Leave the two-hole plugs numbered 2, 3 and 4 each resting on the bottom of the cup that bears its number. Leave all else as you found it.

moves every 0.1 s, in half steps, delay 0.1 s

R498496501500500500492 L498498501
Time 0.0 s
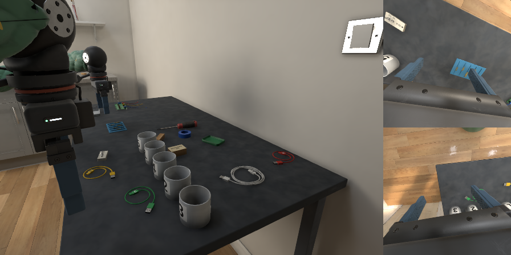C519 R453543316500600500445500583110e410511199 L402555470500600500445500583110e290518525

R498502514
R500514536500500500476
R503528565500498500500
R507540590500496500482 L496498502
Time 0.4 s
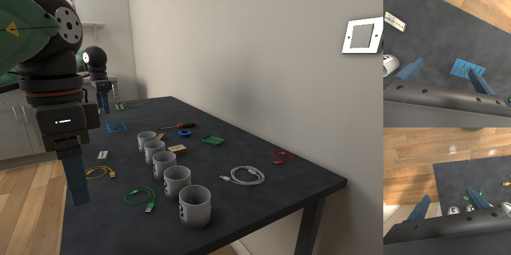C519 R454545321500600500445500583086e412509201 L402555470500600500445500583110e290518525

R509546609e559434593
R510552620501496497481e564436607
R509554623e566444619
R508558621502496499497e564458625
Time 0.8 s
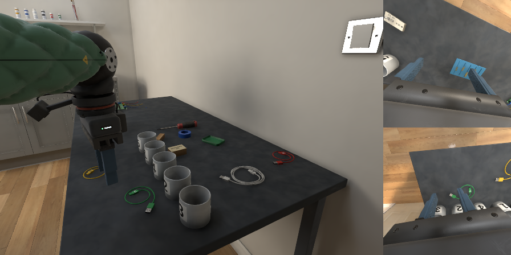C519 R456556343500600499442501582049e423497218 L402556470500600500445500583110e290518525

R507562610e558474618
R507568597502498499500e552490610
R504560572502498499500e543510583 L497496499
R502548548e536534556
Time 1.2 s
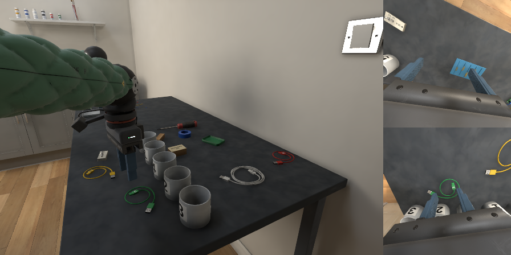C519 R458570364500600499441500581046e434490240 L403556470500600500445500583110e290518525

R500528527e527536536
hold
hold
R497496499
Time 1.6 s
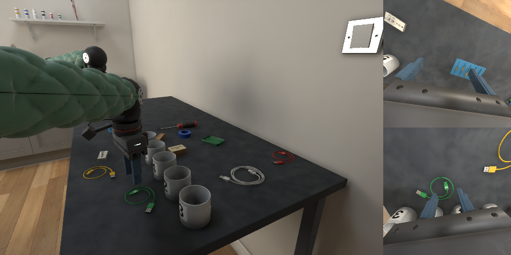C519 R459575369500600500441500580046e438495247 L402555470500600500445500583110e290518525

hold
hold
hold
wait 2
R496492500
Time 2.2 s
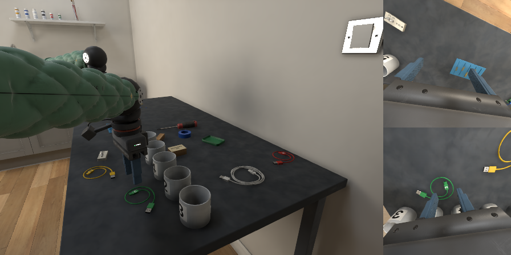C519 R459575369500600500440500580046e438495247 L402555470500600500445500583110e290518525

hold
hold
hold
R497520499500500500471
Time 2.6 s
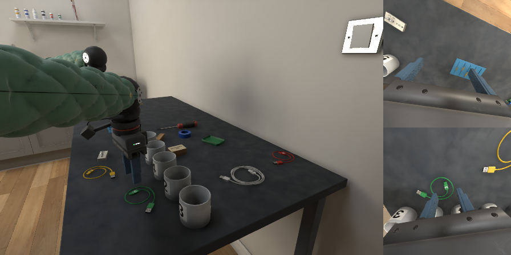C519 R458575369500600500441500580046e438495246 L402555470500600500445500583110e290518525

R497540499
R499548498
R500540500
R500532500e511510522
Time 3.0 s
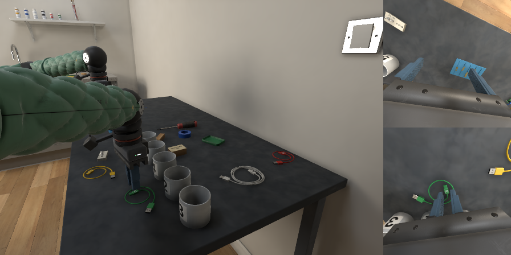C519 R459583369500600500440500580017e439498247 L403556470500600500445500583110e290518525

R498522501
R497512499
hold
R497504499500500500483
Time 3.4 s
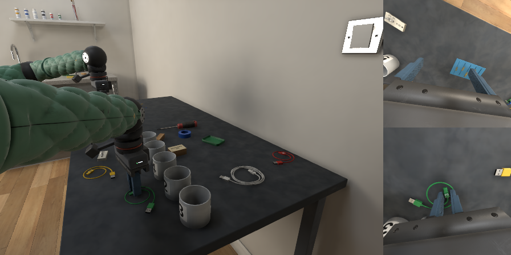C519 R459586369500600501441500580017e440499248 L402555470500600500445500583110e290518525

hold
hold
R497504499497500499500
hold
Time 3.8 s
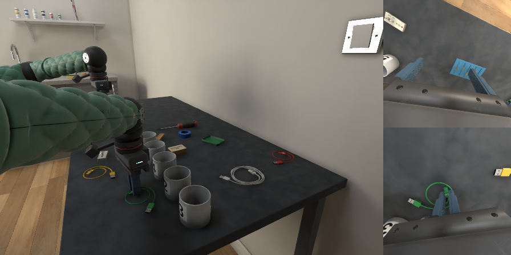C519 R459586369500600501441499580010e440499247 L402556470500600500445500583110e290518525

hold
R498482496
R501454493500502500500
R505420484500508500500e489478487
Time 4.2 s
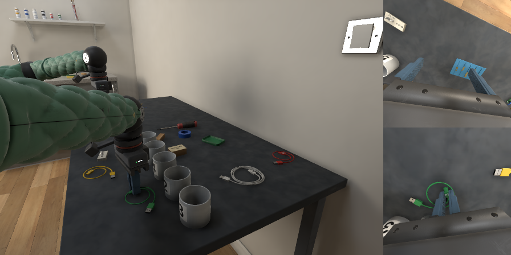C519 R459585369500600500441500580010e440499248 L403556470500600500445500583110e290518525

R513400471500516500500e483472479
R525394452500528500500e477474467
R539406434498536501500
R553440414498548501500
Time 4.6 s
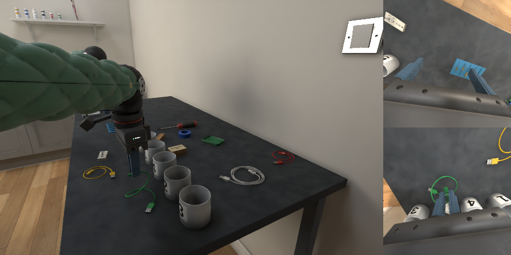C519 R463566362500600500453500588010e435494240 L402555470500600500445500583110e290518525

R564476404500556500500e477522444
R579496412499562498500e485522461
R592500439499562498500
R599504478497556499500e524520531
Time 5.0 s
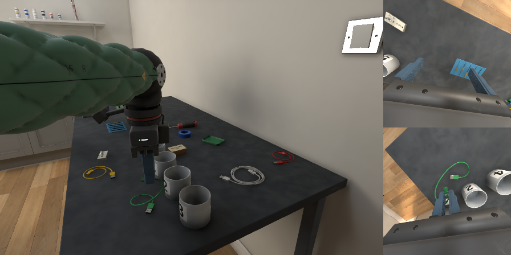C519 R478561344500600500490500600010e429497227 L402555470500600500445500583110e290518525

R602508508499550498500
R579508521499534498500
R555504522499524498500
R527498514
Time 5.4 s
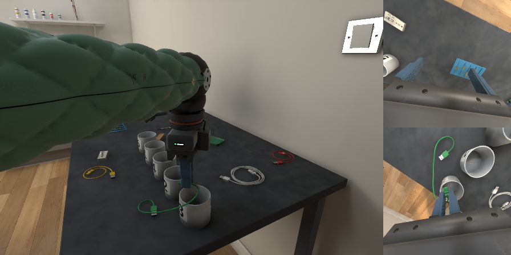C519 R497563345499600500522500598010e433500233 L403556470500600500445500583110e290518525

R505496506501504497500
hold
hold
hold
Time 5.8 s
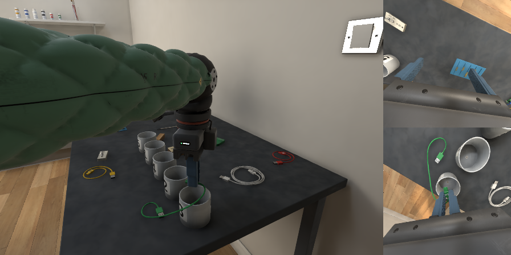C519 R499563345501600500525500597010e434499236 L402555470500600500445500583110e290518525

hold
R498496501
hold
hold
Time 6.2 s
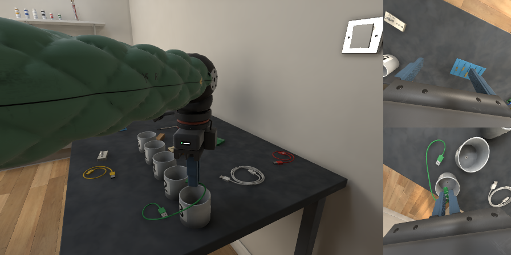C519 R499563346500600500525500597010e435499236 L402556470500600500445500583110e290518525

hold
hold
hold
hold
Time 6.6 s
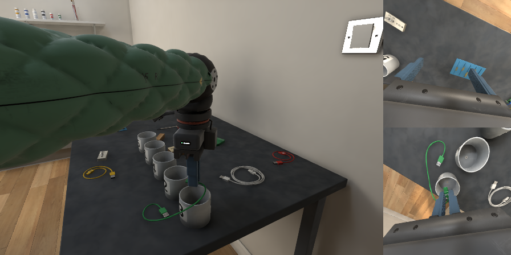C519 R499563346500600500525500597010e435499236 L402555470500600500445500583110e290518525

hold
R498522501
R498548501e513516518
R498570501501500502500e514518520
